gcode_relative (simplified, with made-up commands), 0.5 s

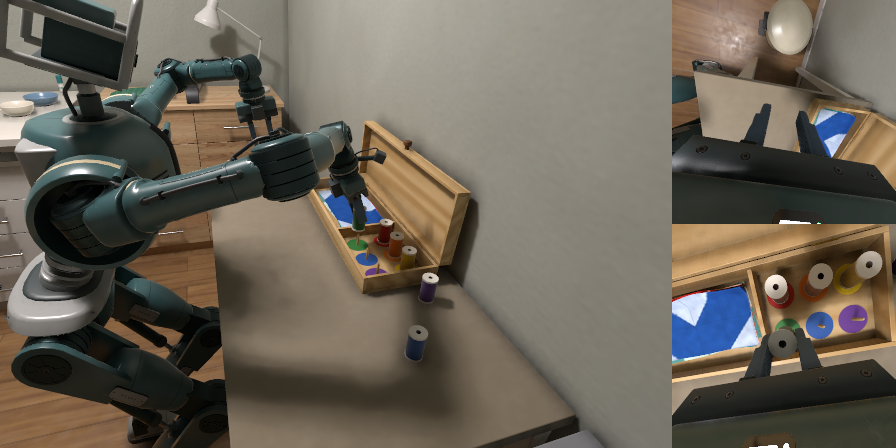R 557 -67 897, 34 0 -94, 1 -100 1, 32. L 386 301 968, 17 0 -98, 98 0 17, 36. Base. Camera 230 -833 1354, 29 81 -51, 95 -30 5

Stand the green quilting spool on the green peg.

T1 G91 G1 X0.8 Y-1.5 Z-3.7 A0.0 B0.0 C0.0 S25.8
